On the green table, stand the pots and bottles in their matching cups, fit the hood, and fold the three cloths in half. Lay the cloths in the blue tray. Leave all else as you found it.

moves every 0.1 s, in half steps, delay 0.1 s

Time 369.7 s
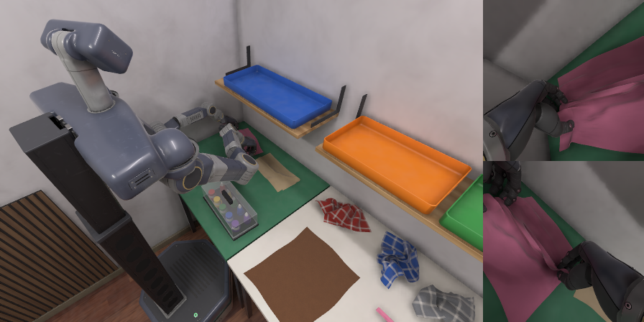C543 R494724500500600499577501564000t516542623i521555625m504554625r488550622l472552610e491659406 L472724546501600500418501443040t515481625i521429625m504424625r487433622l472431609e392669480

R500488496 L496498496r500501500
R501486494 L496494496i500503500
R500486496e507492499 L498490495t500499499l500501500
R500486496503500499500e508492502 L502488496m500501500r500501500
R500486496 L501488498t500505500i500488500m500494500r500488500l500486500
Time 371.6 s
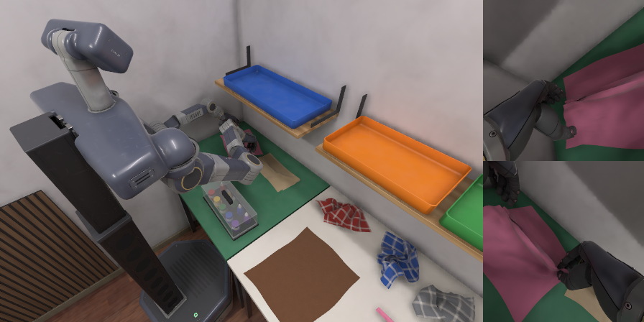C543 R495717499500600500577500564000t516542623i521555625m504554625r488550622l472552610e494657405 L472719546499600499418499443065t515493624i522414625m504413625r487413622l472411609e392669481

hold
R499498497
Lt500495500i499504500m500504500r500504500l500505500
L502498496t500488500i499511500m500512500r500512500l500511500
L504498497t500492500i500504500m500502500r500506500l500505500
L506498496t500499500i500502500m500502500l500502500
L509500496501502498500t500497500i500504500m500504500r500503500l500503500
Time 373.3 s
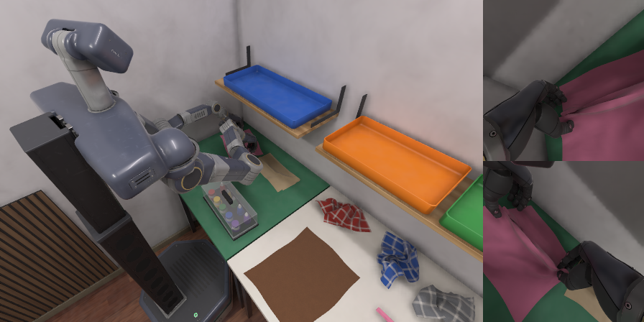C543 R495717499500600500577500564000t516542623i521555625m504554625r488550622l472552610e494657404 L480720545501600501415502448042t515482624i521425625m504424625r487424622l472422609e397666482

L501514498
L499512497
L499508497
L499508497
L498508495
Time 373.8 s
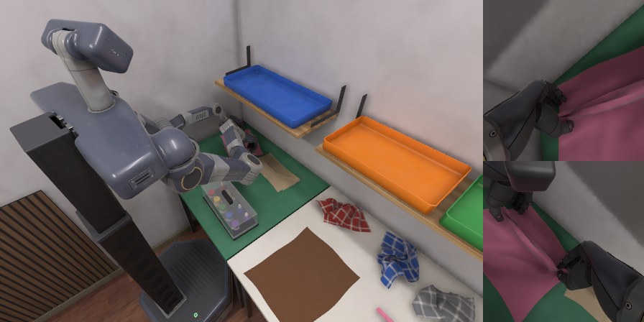C543 R495717499500600500577500564000t516542623i521555625m504554625r488550622l472552610e494657404 L481724545501600501414502448042t515482624i521425625m504424625r487424622l472422609e398665482

L498510495
L497510496t501499501
hold
hold
hold
L494510495t502508500i500491500m500491500r500492500l500491500
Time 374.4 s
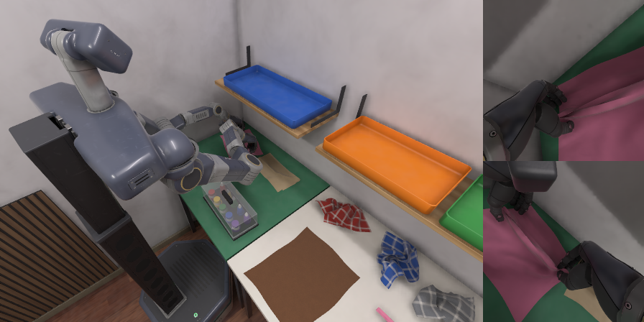C543 R495717498500600500577500564000t516542623i521555625m504554625r488550622l472552610e494657404 L481724545501600501414502448042t514482625i521425625m504425625r487424622l472422609e399665482

L490510493t502519499i500483500m500483500r500485500l501487500
L489510490t502531498i500477500m500479500r500483500l501483497
L486510488t502539494i500478499m500478500r500477500l500485494
L484510487t503533492l499489495
L487508491t502520492m500491500l499492496
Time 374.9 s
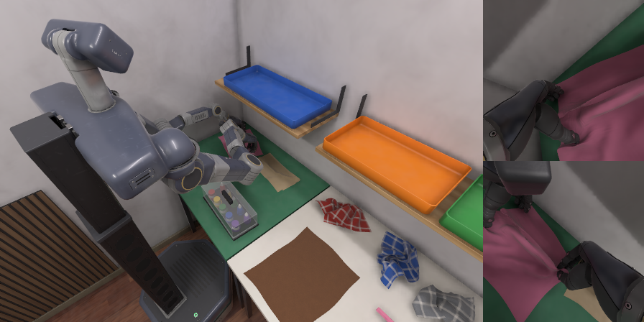C543 R495717498500600500577500564000t516542623i521555625m504554625r488550622l472552610e494657404 L480724544501600501414502448096t516514622i521397625m504400625r487398623l473401605e397666481

L490508493t499498501m500493500r500498499
L492506494t498490505m500494500
L490506493t499489505
L490506493t499494502
L490506493t499497501
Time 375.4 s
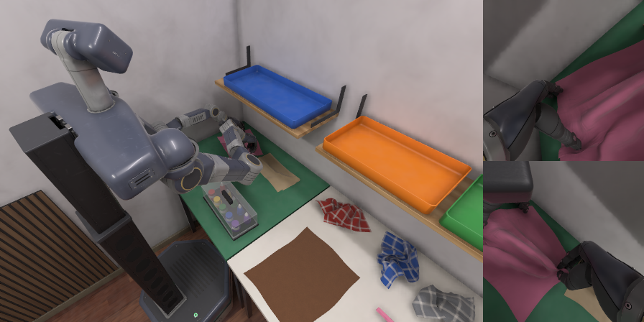C543 R495717498500600500577500564000t516542623i521555625m504554625r488550622l472552610e494657404 L477724543502600502414503448096t516515622i521394624m504392625r487393621l472396602e394669480

L490506493t499497501
L490506493m500501500
L488506492m500502500
L487506491m500503500
L487506491m500503500
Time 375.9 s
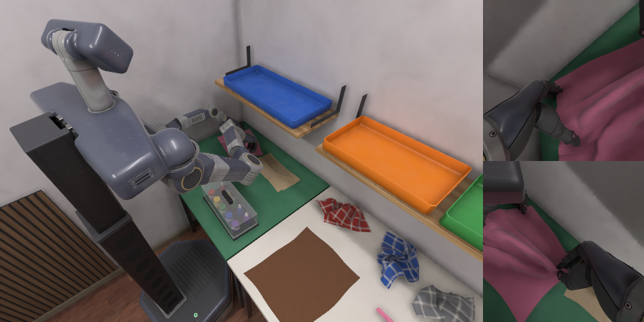C543 R495717498500600500577500564000t516542623i521555625m504554625r488550622l472552610e494657404 L476724542502600501414502448096t515509624i521394624m504391625r487393621l472396602e393670479

L487506491t499503499
L487508491t499505498
L488508492
L488508492t500507497
L489506495t500507498
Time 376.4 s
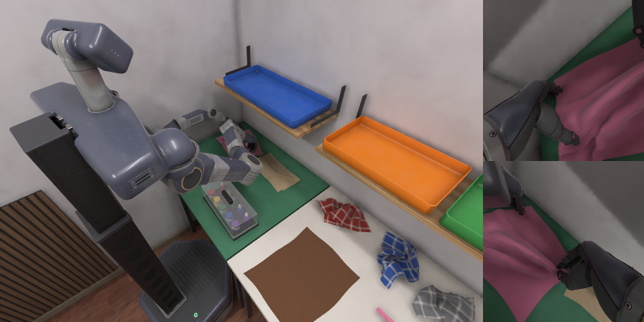C543 R495717498500600500577500564000t516542623i521555625m504554625r488550622l472552610e494657404 L474724541501600501414502448096t514509623i521394624m504392625r487393621l472396602e391671478

L491506496m500503501
Lt501502499
Lt501500500m500504501
Lt501499500m500505501
Lt501497501
Lt501497501m500506501
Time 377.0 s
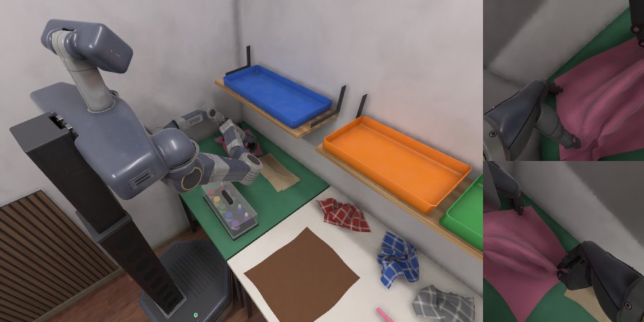C543 R495717498500600500577500564000t516542623i521555625m504554625r488550622l472552610e494657404 L474724541502600501414502448096t515513622i521394624m504391625r487393621l472396602e391672477

Lt501496501
Lt501495501
Lt501494502m499505502
Lt501496501m499506502
Lt501498500
Lt501498500
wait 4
Lm500505500
hold
hold
hold
Lt500498501
Lm500504501
hold
hold
Lt500499500
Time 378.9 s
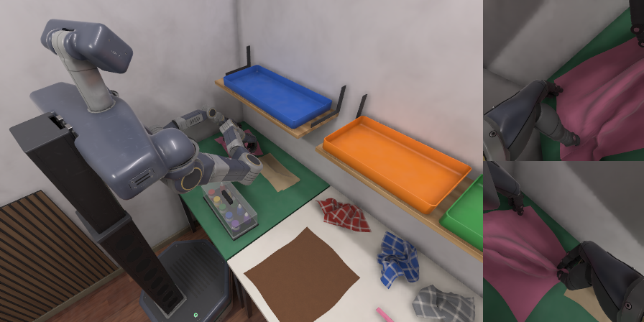C543 R495717498500600500577500564000t516542623i521555625m504554625r488550622l472552610e494657404 L474724540502600501414502448096t516509623i521394624m504394625r487393621l472396602e391672477

hold
hold
Lm500503501
hold
hold
Lt499499500
hold
hold
hold
Lm500503501
hold
hold
hold
hold
hold
Lm500502500
Lt499498501
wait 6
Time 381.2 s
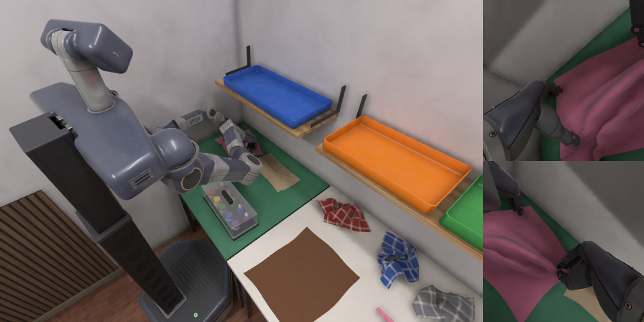C543 R495717498500600500577500564000t516542623i521555625m504554625r488550622l472552610e494657404 L474724540502600501414502448096t515509623i521394624m504394625r487393621l472396602e391672477

hold
Lt500499500
Lm500502501
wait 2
R499496497 L497504496
R499492497 L497500496m500502501
R500490500 L497498496
R500490500 L497494496
R499490497 L497492496t499503500m501502500
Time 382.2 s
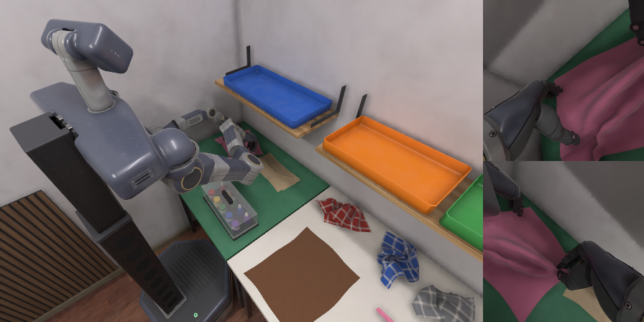C543 R495715499500600500577500564000t516542623i521555625m504554625r488550622l472552610e495657404 L473724540502600501414502448096t516508623i521394624m504394626r487393621l472396602e390672477

R500490496 Lt500504500m501500500
L499494497m500499499
Lm499498499
R498498499 Lt500501500
L500498500
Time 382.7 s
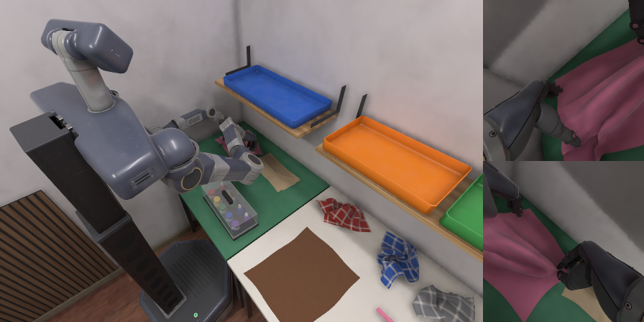C543 R495714498500600500577500564000t516542623i521555625m504554625r488550622l472552610e495657404 L473723540501600501414502448096t515512623i521394624m504394625r487393621l472396602e390672477

hold
hold
Lt500494501i500508501m500505500r500505500l500503502
Lt500488501i500509501m500512500r500512500l500509505
L498498499499500502500t500492501i500507500m500511500
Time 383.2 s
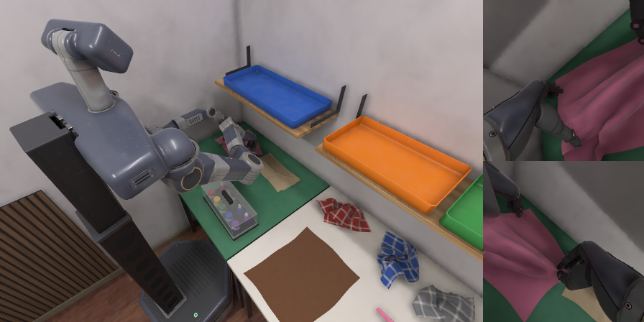C543 R495714499500600500577500564000t516542623i521555625m504554625r488550622l472552610e495657404 L473723540501600501414502448096t515510623i521400625m504397625r487397621l472398603e390672477

L498500499i500505500m500505500r500505500l501503502
L498502499499500502500m500502500r500502500l501501501
hold
L499502497t500499499
L499504497t500498500i500503500m500502500r500505500l500504502
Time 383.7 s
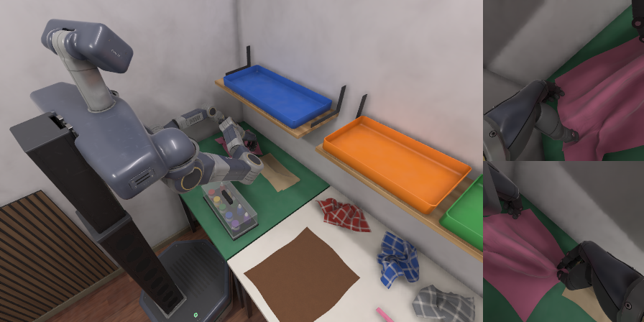C543 R495714499500600500577500564000t516542623i521555625m504554625r488550622l472552610e495657404 L473724541500600500414500448082t515503624i521406625m504406625r487406621l473405607e391671478

L499504497t500492501i500507500m500504500r500508500l500507502
L499506497t500499500i500499500m500500501r500499500l500499500
hold
L497508496r500495500l500496499
Lm501499500
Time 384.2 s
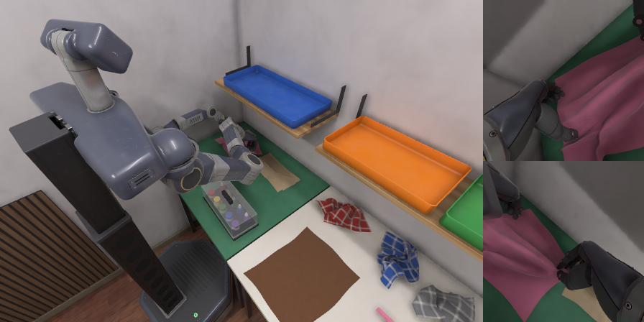C543 R495714498500600500577500564000t516542623i521555625m504554625r488550622l472552610e495657404 L473724541501600501414501448078t515500625i521407625m504407625r487407621l472405607e391671478

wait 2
L494508495t499492500i500509500m500509500r500509500l500506502
L492506494t499488500i500513500m500512500r500512500l500509502
L488506492i500513500m500508501r500512500l500511502
L487508494t500488500i500512500m500497500r500512500l500513500
L487508494t500489500i500512500r500512500l500512500e493498505
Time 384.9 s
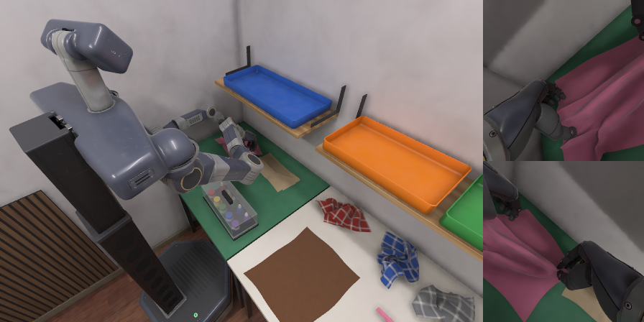C543 R495714498500600500577500564000t516542623i521555625m504554625r488550622l472552610e495657404 L472724540501600501415501448063t515493624i521418625m504413625r487417622l473415609e390672477

L489508495t500489500i500512500r500511500l500511500e493498505
L488508496t500489500i500501500r500505500l500505500e497502501
L487508494t500489500i500499500r500503500l500503500
L487508494t500500499i500504499m500501500r500493500l500493500
L489508495t500488497i499514498m500505500r500493500
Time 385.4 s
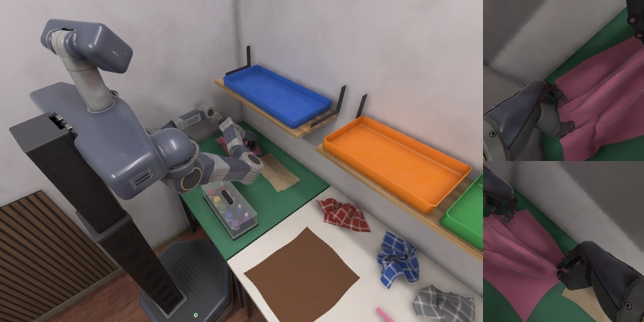C543 R495714498500600500577500564000t516542623i521555625m504554625r488550622l472552610e495657404 L470724540501600500414501448052t515481625i521422626m504408625r487431622l472429609e388673477

L489508495t502476493i499522496m500510500r500495500l500495500
L487508494t503467489i499525494m500512499
L486508493t502475491i500521494m500512499r500504500l500504500
L486506493t501486495i500512497m500514499r500507500l500507500
L489506495t501488495i500513496m500511499r500507500l500507500
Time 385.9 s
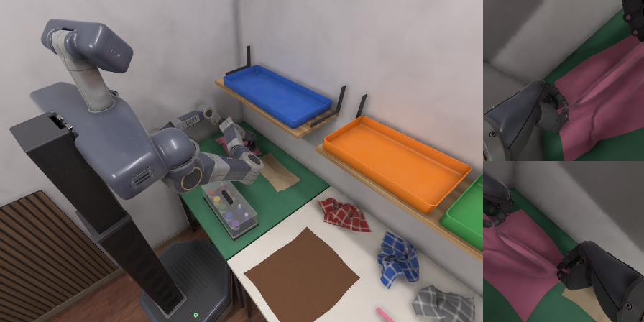C543 R495714498500600500577500564000t516542623i521555625m504554625r488550622l472552610e495657404 L469724539501600501414501448011t517455618i521442622m504417624r487425622l472423609e387674475

Lt501487494i499516495m500507499r500507500l500506500
Lt501491497i499515496r500506500l500506500
Lt500499501i499511498m500500501
Lt500502502i499509498r500504500l500504500
Lt500504502i499508498r500504500l501504500
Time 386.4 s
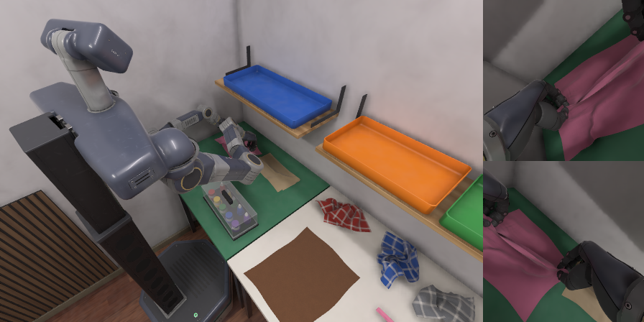C543 R495714498500600500577500564000t516542623i521555625m504554625r488550622l472552610e495657404 L468724539501600501415501448004t516454619i521442625m504429623r487436622l472434610e386674475

Lt500505502i499506499
Lt500505502i500504500m500499501
Lt500505502i500502500
Lr500501500l500501500
Lt499510502i500494500m500508500r500494500l500495500
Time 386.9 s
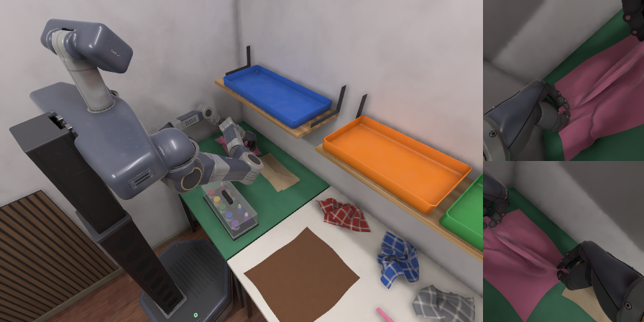C543 R495714498500600500577500564000t516542623i521555625m504554625r488550622l472552610e495657404 L468724539501600501415501448011t516462623i521445626m504427625r487440622l473438609e386674475

Lt499511501i500486499m500506500r500492500l500493500
Li500484499l500493500
Lt500505500i500486499
Lt500504501i500491500m500503500
hold
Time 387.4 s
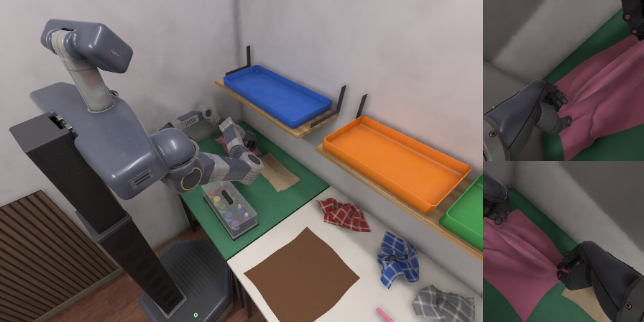C543 R495714498500600500577500564000t516542623i521555625m504554625r488550622l472552610e495657404 L468724539501600501414501448027t515472624i521429624m504431625r487432622l473431610e386674475

Lt500504501i500504501m500504500
Li500507501
L494506495
L494502495t500505500
L496496496i500502500m499503499
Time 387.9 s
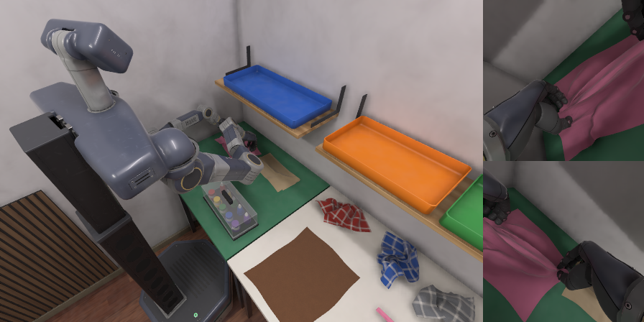C543 R495714498500600500577500564000t516542623i521555625m504554625r488550622l472552610e495657404 L468724539501600501414501448027t515473624i521431625m504432626r487432622l473430610e386674475

L497490496t500501500i500502500
L499486497t500498500
L498488499t500497500m500499500
L498492499m501498501
hold
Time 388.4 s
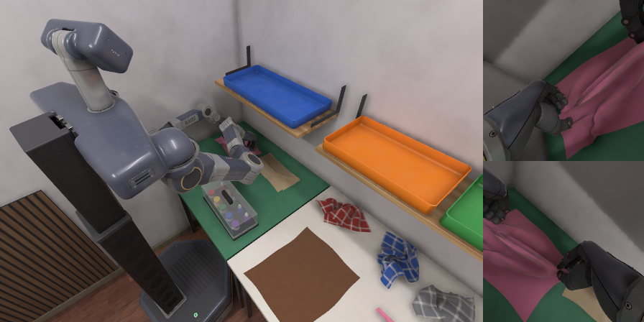C543 R495714499500600500577500564000t516542623i521555625m504554625r488550622l472552610e495657404 L467722539500600500414500448026t515475624i521433625m503435625r487432622l473430610e386674475

hold
hold
L503498499t500507500i500493500m500493500r500493500l500493500
L504498500500502500500
L506498501
L508500502
